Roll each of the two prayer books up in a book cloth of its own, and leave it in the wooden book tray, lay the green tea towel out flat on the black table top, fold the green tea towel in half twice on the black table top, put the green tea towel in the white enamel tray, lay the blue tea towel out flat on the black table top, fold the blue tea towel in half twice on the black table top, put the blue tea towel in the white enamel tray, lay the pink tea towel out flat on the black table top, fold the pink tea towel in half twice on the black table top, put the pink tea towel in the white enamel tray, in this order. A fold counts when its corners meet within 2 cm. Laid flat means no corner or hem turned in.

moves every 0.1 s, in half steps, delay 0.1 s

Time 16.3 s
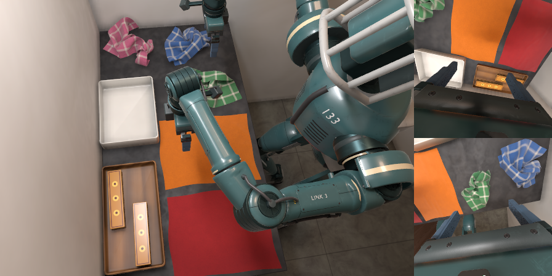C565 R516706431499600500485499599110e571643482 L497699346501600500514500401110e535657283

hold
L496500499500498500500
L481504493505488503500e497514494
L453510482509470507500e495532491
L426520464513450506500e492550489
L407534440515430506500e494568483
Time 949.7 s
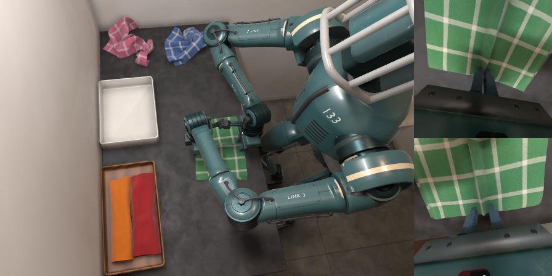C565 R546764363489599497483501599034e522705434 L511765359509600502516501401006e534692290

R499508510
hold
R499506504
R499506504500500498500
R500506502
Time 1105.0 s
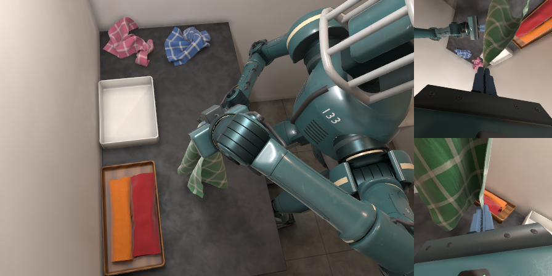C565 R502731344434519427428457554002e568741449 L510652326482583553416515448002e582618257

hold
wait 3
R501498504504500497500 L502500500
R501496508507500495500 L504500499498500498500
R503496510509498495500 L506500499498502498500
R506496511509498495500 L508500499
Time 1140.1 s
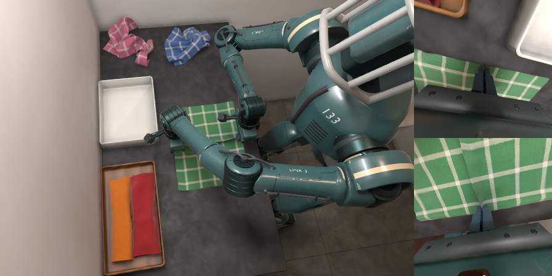C565 R544761370495600500483500599002e533718443 L490763360504600500483500599003e531677307

R498474498 L498474498
R496472501e481474497 L496470499
R494468501e473460498 L496468499
R494466501e471454498 L496466499
R496466501500498500500e475456495 L496464499
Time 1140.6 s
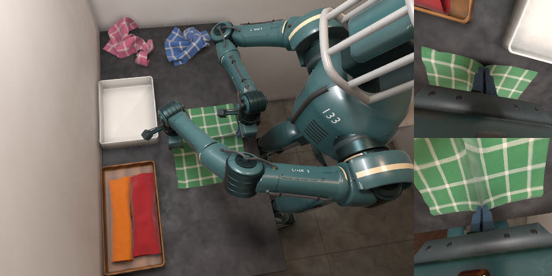C565 R543753370495600499483500598002e528710442 L489755360504600500483500599003e531672305

R496464501e479462497 L496464499
R496464501e481462496 L496462499502498500500
R494464501e481458496 L496464499
R496466501e485464496 L496466499
R496466501500498500500e489472495 L496466501
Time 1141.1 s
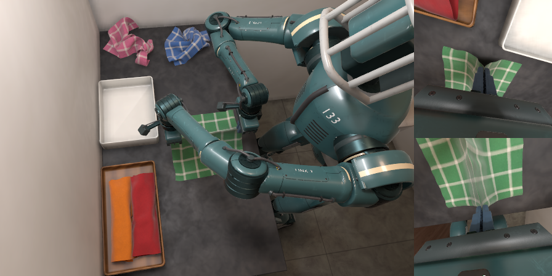C565 R542743370495600499482500598002e523700441 L488745360504600501482500598003e531667304

R496464501e488464498 L498464498500498500500
R494462501502498500500e486456498 L497462496500496500500
R494460501502496500500e488458500 L497460494500496498500
R494460503500496500500e494466499 L497458494500496498500
R494460503500496500500e493458505 L497460494500496500500
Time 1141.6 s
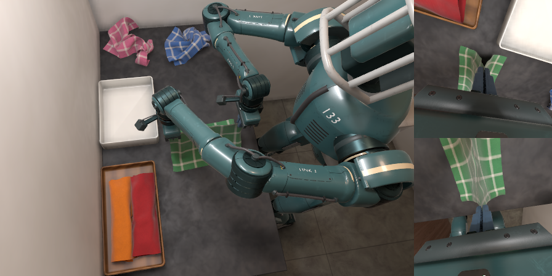C565 R541732370495600499479500598002e520690440 L487734359505600501480500598003e532661302

R495460505500494500500e495448505 L497460492498494500500
R495462505500494498500e499458506 L499462492500494500500
R497468505500494498500 L499466492500494500500
R497472505500492500500 L499472492500492500500
R497478505500492500500 L501478492500492500500
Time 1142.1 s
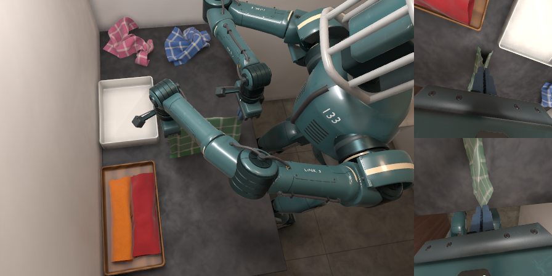C565 R540723372495600499473500596002e519680442 L487724357504600501474500596003e533655301

R497482506500492500500 L503482490500492500500
R495488509500490500500 L502488488500490500500
R495492511500486500500 L504492487500486500500
R496494513498484500500 L506494485498484498500
R496494517498480500500 L510494483498480498500
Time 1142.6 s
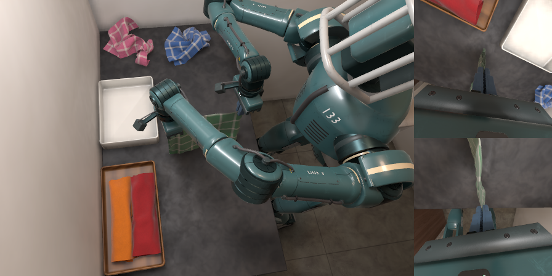C565 R539719374495600498463500593002e521679446 L488721353504600501463501593003e534652297

R495496521498478498500 L513496480498478498500
R493496521495476497500 L515496478496476499500
R491496521495474497500 L517494477496474499500
R489496522496472499500 L519496477495472497500
R489496522496470499500 L521496477495470497500
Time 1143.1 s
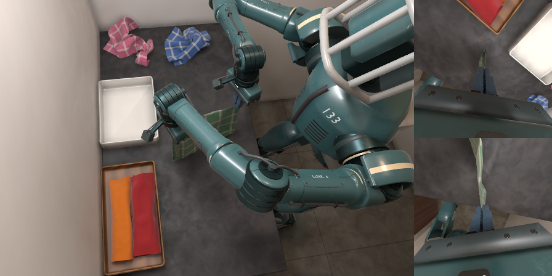C565 R537718380498600493442504581002e526680455 L492720347506600499442505582003e536649292

R489496522497470496500 L523496479497470496500
R487498522497472496500 L525498478497472496500
R487498520495472497500 L526498480495472497500
R488498518495474497500 L526498482495474497500
R488500516497474496500 L526500486497476494500
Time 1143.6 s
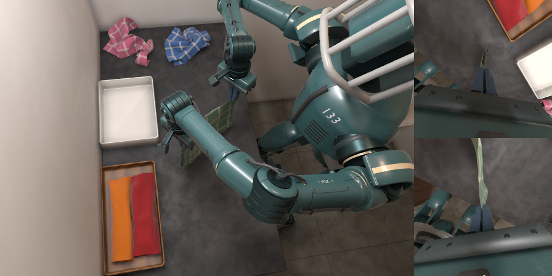C565 R533717386504599490421509561002e532681463 L500719341510599497422510562003e539645286

R490500514497476496500 L528500486497476494500
R492500513497476494500 L530500486497476494500
R496500513497476494500 L537500489497476494500
R498500512497476494500 L541500488497476494500
R502500512497474494500 L545500490497474494500e516476488
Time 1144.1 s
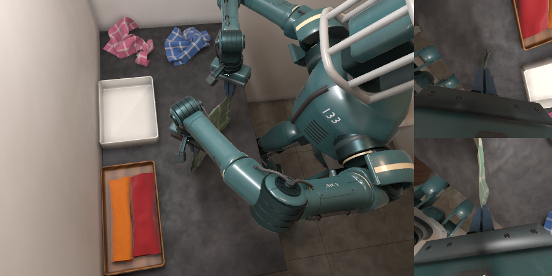C565 R532717389512599489410515541002e535682467 L510719338516599497410515542003e542641281

R504500512497474494500 L547500492497474492500e516478488
R503500510497476492500 L550500493497476492500e514484484
R503500510497476492500 L552500495497476492500
R507500507497476492500 L552500497499476492500
R507500507499476492500 L552500499499476492500
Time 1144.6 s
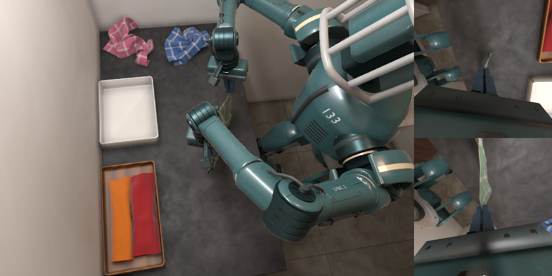C565 R533717392520598490405521521002e536683468 L522719337522598499405522521003e546636277

R507500505499476492500 L552500497499476492500
R509500505499478494500 L550500497499478492500
R509500505499480494500 L546500500499480494500
R508500503499482494500 L543500502501482494500
R506500501501484494500 L537500503501484494500
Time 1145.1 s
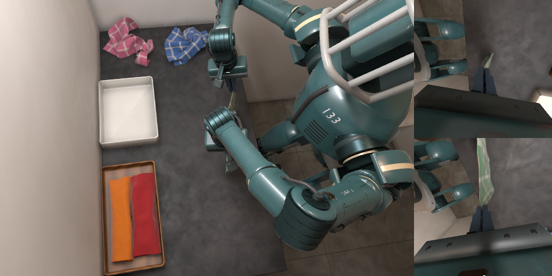C565 R535717393528596495404528500002e535684467 L536719337528596504404528500003e549633273

R506500501501486496500 L533500502499486494500
R504500501499488496500 L526500500499490496500
R504500501499492496500 L520500501501492496500
R502500500500496498500 L512500500
hold
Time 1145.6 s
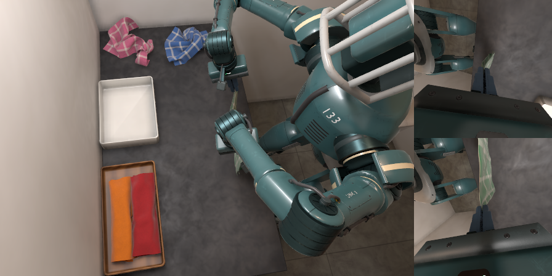C565 R536717393531595497405531492002e534685465 L542719337531595507405531493003e551632272

hold
hold
hold
hold
hold
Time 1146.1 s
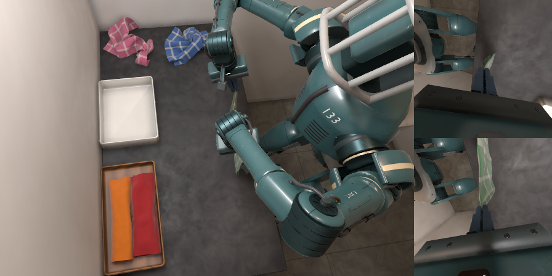C565 R536717393531595497405531492002e534685465 L542719337531595507405532493003e551632272

hold
hold
hold
hold
R508498501500500498500 L510496501498498498500
R519496504501498496500 L521492503497498496500
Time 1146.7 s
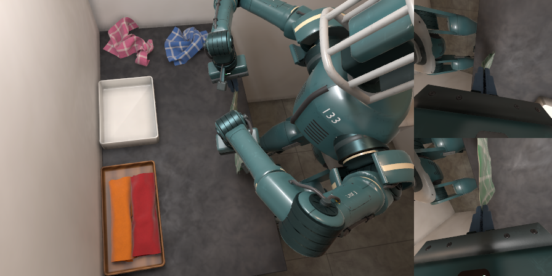C565 R537717393532595497405531492002e534685465 L542719337532595506406532492003e551632272

R529498504501498492500 L533494506499498494500
R535500505501498490500 L541500504501498492500
R541500506500498488500 L545502506501496490500
R543500506500496488500 L549500507500496488500
R545500508500496488500e507498505 L553500507502496486500
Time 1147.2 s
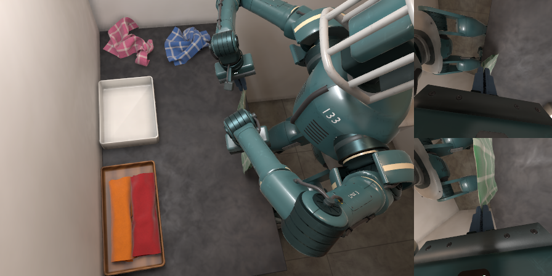C565 R546717395540592499409540490002e535686467 L554718339539592507409539490003e552631272

R545500508502496488500e505498505 L553502507502496486500
R545500508502496486500e507504507 L551502507502496488500
R543502506500496486500e507504505 L549502507502498488500
R541502504500498488500 L545502506502498488500
R537502505502498488500 L541502504502498488500e499498506
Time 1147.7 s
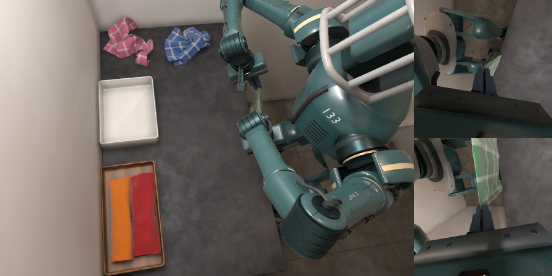C565 R557718397549587501414549488002e537686469 L566719340548587510414549488003e551633271

R529502504503498490500 L533502504501498490500e500490512
R521504505501498490500 L525504503501498490500e498494512
R514508502501500492500 L517510504501500492500e493504507
R512514500501500494500 L512516502501500494500
R510524503501500494500 L510526501501500494500
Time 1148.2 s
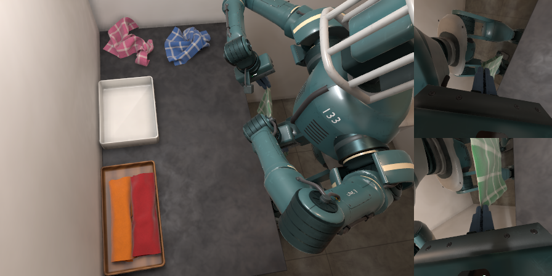C565 R564719398557582503419557488002e538688469 L573720341555582511418557488003e550633273

R510534503501500494500 L508534501501500494500
R508544501499500496500 L508542503501500494500
R508548501499500496500 L508548503501500496500
R508552501501500496500 L506552501501500496500
R508554501501500496500 L506554499499500496500
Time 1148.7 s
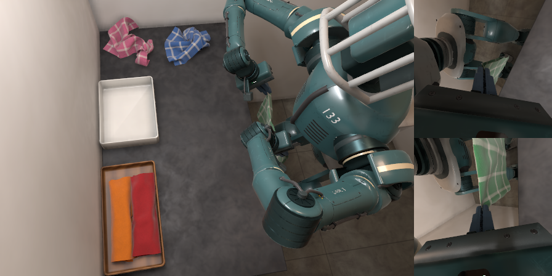C565 R567731398561579504422561489002e541694470 L576733342560579513422561489003e543641277

R506556501499500496500 L506556501499500496500
R506554501499500496500 L506554501501500496500
R506550501501500496500 L504550501501500496500
R504544499501500496500 L502546500499500496500
R502536500501500496500 L500536500499500496500
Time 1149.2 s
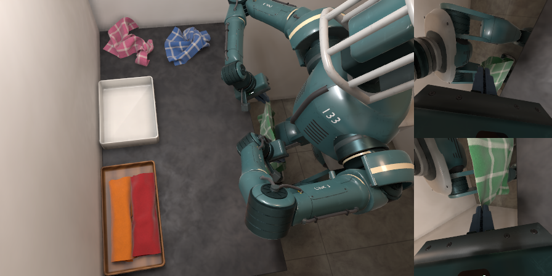C565 R568744398565576505424565489002e543701470 L577746342563576513424564489003e537652282

R500528500499500494500 L502528500501500494500
R498522500499500494500 L498522500501500494500
R494516501501500494500 L496516499501500494500
R490512499501500492500 L490514497501500492500e496532486
R486512498501500492500 L485512496501498492500e499538478
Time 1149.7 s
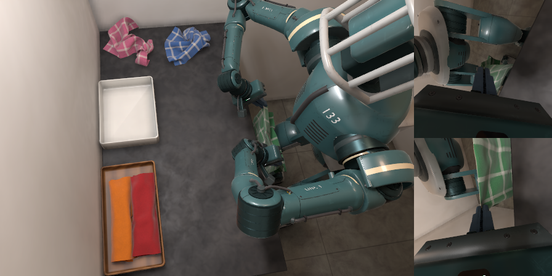C565 R567751398569573505428569489002e543704468 L577752342567573513428569490003e535660281

R481512497503500492500 L481510497501500492500e499534480
R479510497503500492500 L477510497501500492500e499526490
R477508495501500494500 L475510497501500494500e499520494
R473508498501500496500 L473508498501500494500
R473508496501500496500 L473506498
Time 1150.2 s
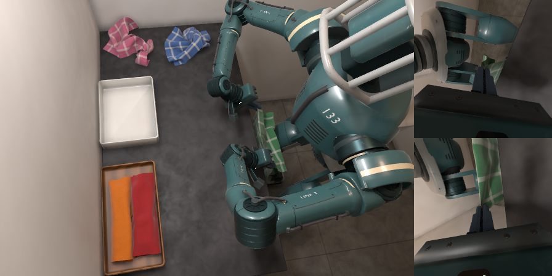C565 R562754397574567506433574490002e541706465 L571755341572568514433574490003e535668278

R473506496 L473506496500500498500
R471506496 L473506494500500498500
R469506496 L469506496
R465506495 L465504495
R461506495e483494482 L461504495
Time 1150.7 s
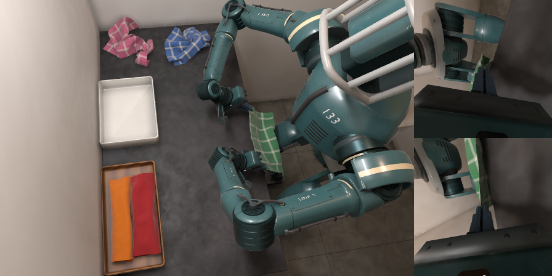C565 R553756396575566506435575491002e538707461 L562757340574566514435575490003e535670277

R457504494 L457504494
R455504494 L455506492
R451506493 L453506492
R449506493 L449504493
R448504491e476490473 L447502493
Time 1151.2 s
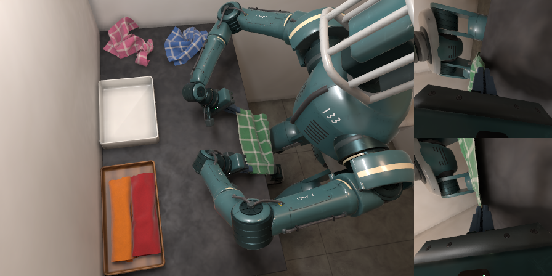C565 R541757394575566506435575491002e533706455 L551758338574566514435575491003e534672279

R447504493e472480474 L447504493e499520504
R445504493e474484471 L448504491e499524506
R445504493e473486467 L446504491e497520510
R446504491e473482465 L447504493e498524512
R449504493e477486465 L449504493e499530510
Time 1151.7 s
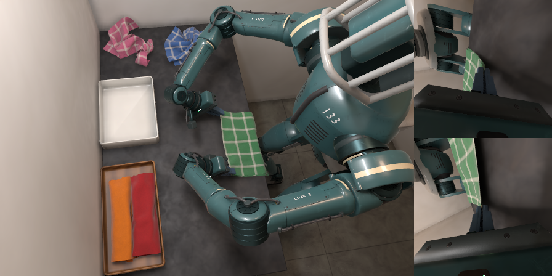C565 R526758392575566506435575490002e526702447 L536759336574566514435575491003e533678281

R451502493e481492464 L453502492e498526514
R455504494e481490464 L455502492
R457504494e481486466 L457504494498500500500
R459502496e483488468 L461502495
R463502495 L467502494
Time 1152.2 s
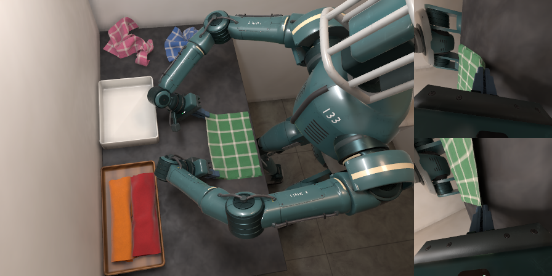C565 R514758390575566505435575490002e521699437 L523760334574566514435575490003e533684287

R469502496 L471502494
R475502497 L475502495
R482500498 L482502498
R492500499 L490500499
R498500498
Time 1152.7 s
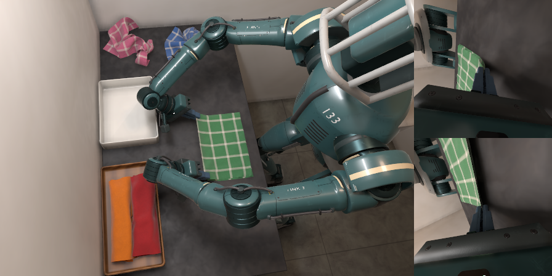C565 R507759389575566505435575490002e520699432 L516760333574566514434575490003e532687292

hold
hold
hold
R498502500501498504500 L500502500500498502500
R496506501501498506500 L498506498501498504500
R496506501499500508500 L496508499499498506500
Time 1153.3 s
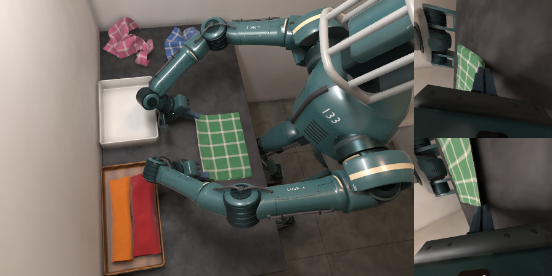C565 R506759389573568506433574490002e520699432 L516761333572567515433574490003e532687291

R496508499499500510500 L494508501499500510500
R496506499499500510500 L494506499499500510500
R496504499499500508510 L496504499499500508510
R496504501499500506506 L498504498499500504506
R498502500498500502510 L500500500498500502507
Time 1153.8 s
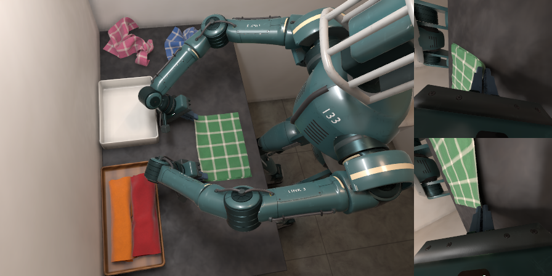C565 R505761389568573506427568489007e520698434 L515762332567573514428569489007e532685289

R500500500
R500498500500500502505 L498498500500500502507
hold
R498498500500500502500 L498498500500500502500
R496496499500500502500 L496498501501500504500
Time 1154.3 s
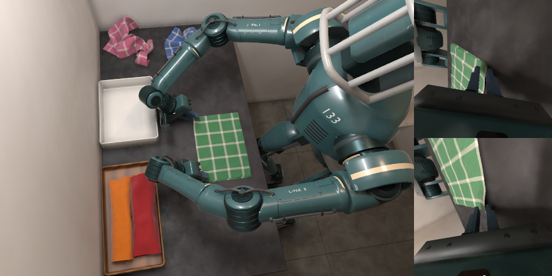C565 R505760389567574506426567489015e520698435 L514762333566574514427567489015e532684289

R494496499499500504500 L494496499499500504500
R490496497499500506500 L490494497499500506500
R486494498499500506500 L486494498499500506500
R484494498499500508500 L484494498499500508500
R484494498499500510500 L484494498499500510500
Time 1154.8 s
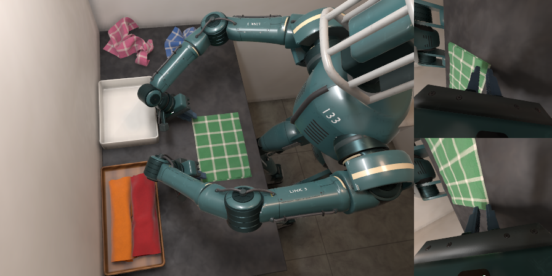C565 R502759388563578505423563489015e520696435 L511761332562578513423563488015e532681288

R486492498497500510500 L486492498499500510500
R488490498497500510503 L488492498499500510503
R490490499497500510500 L490490497497500510500
R494486499498502512505 L492486499498500512500
R496482499498502514500 L492482499498502514500
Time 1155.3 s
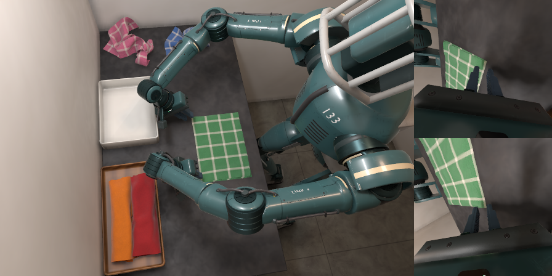C565 R499756388553585503416553488020e520693439 L508757332552584512416553488018e532676286

R498480500498502516500e504476526 L492480499498504516504
R498482500498502516500 L492480499498504516500
R498482500498504514504 L492480499498502516500
R500484500498504512500 L494484499498502514500
R502486500499502510500 L496488501499502510503
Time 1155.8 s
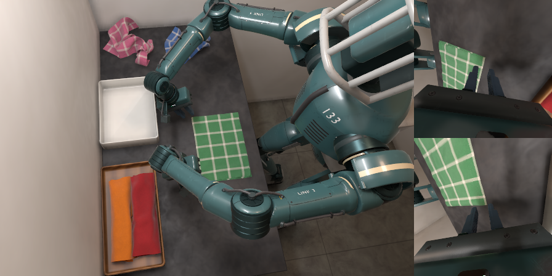C565 R499751388540591500409540490024e522689445 L506753331540591509409541489025e534667282

R506492499503506508500 L496492503503506506500
R512496498505512505504 L497494505507512505500
R518498500505516505500 L497496508509516507500
R522496499505520507500 L495496511511518509500
R524494499507522509500 L493496511514522510500
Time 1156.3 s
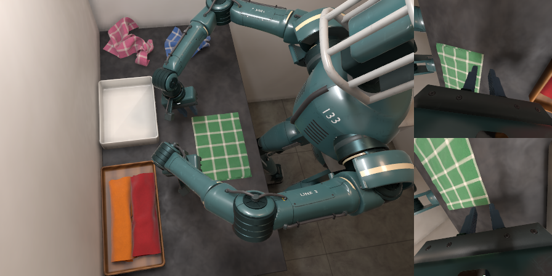C565 R502750388535594499406535502028e523687450 L505751333535593510406535502025e534666281

R526494498507524509505 L493496511514524512504
R528494498507526509500 L495496511514526512500
R530494498508528511503 L494494513514528514503
R532494498508530511500 L496496515512528514500
R532496498507530509503 L494496515512528514500
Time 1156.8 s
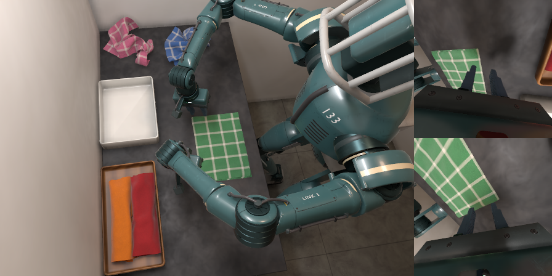C565 R510748387525597498407524528036e527686456 L504750336527595515407522529031e535665278

R530496498505530509500 L494496515510530513500
R530496496505530509503e508488515 L494496515510528513503
R530496496505528509500 L496498515508528511500
R529498494503528508500 L498498514508526511500
R529500492503528508500 L498502516505526509500
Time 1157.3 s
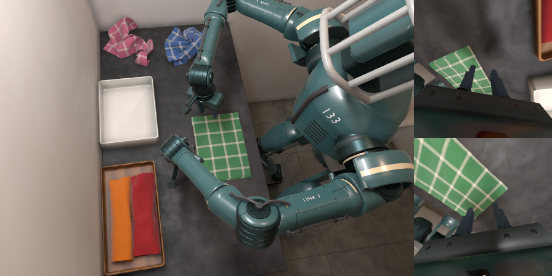C565 R518747386515599497417514553042e529684459 L502749340520597517416508554034e535665278

R529502490503526508505 L500502518503526510503
R530506486503526508500 L503506520501526510500
R534508483503528508500 L505506522501526508500
R533510479503530508500 L507510523501528508500
R533512477503530508505 L507512523499530508503
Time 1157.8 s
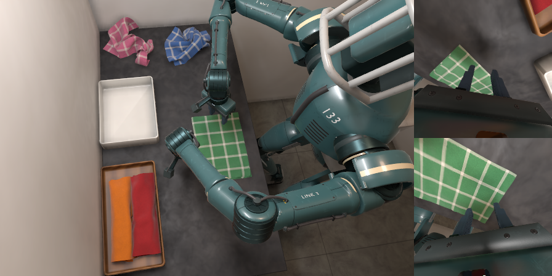C565 R528749382506600497435506576051e528686458 L504751346515598514435500576040e534666281

R535514475501530508500 L507512525497530506500
R537514475501530508500 L510512527497528506500
R535514473501530508500 L512514527499528506500
R535514473501528508504 L513516524499528506500
R533516473501526506500 L511516525497526505500
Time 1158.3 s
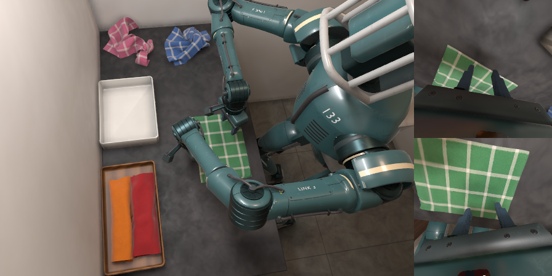C565 R536753375498600498455501589056e524691450 L506755353513599508455498589040e532668288

R531516474499526506500e486520459 L511514523497526505503
R529514476499524506500 L511514521497524505500
R527512476499522506503 L511512521496522503500
R523512479499520504500 L509510519496518503500
R520512483501516504500 L508510515498516502500
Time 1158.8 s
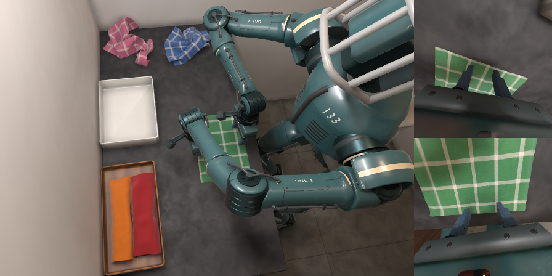C565 R544757369493600498476500597059e521698439 L509758358511599502476500597043e531670296

R516510486501514504500 L506508511498514502500
R513506488499510504500 L503506510498510500500
L503504506500504500500
R502500500500502500500
hold
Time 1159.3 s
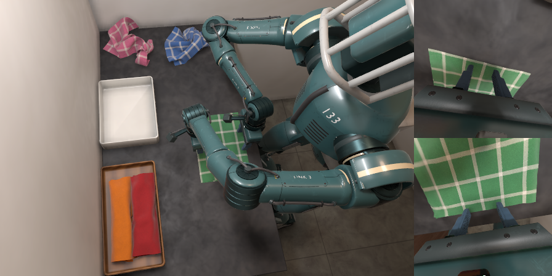C565 R546758366490599499484500599059e521701435 L510759361510599501483501599043e531671298

hold
R500504500 L500502500
R500506498500500498500 L500504500500502502500
R500508498 L500508500
R500508498500500498500 L502510500499500504500
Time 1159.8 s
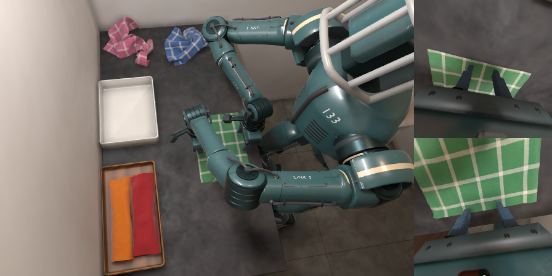C565 R546760366491600499484500599059e521701435 L510761360509600501484500599043e531671298

R500510498500500498500 L502510500499500504500
R500510498499500496500 L502510500501502504500
R500510498 L502510502
R500510498502500498500 L502510502500500502500
R500508498 L502508500
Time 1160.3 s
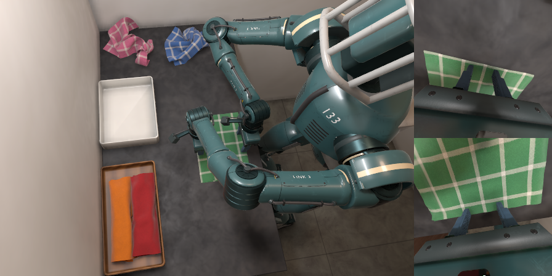C565 R546762366494600499484500599059e522703435 L511763361506600501484500599043e531671299

R500506500 L502506500500502502500
hold
L500500500
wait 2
L500502500
R500502498 L500504500
R500506498 L500506500
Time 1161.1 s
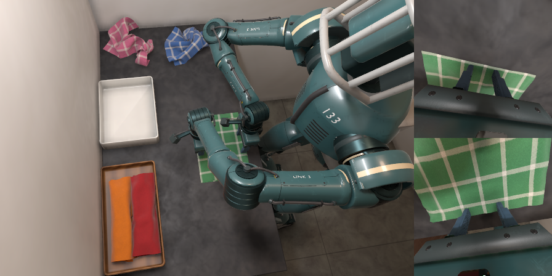C565 R546763366494600499484500599059e522703435 L511764360505600501485500599043e531672299

R500508500 L500508500
R500506500 L500508500
R500506500 L502508500
L502508500
hold
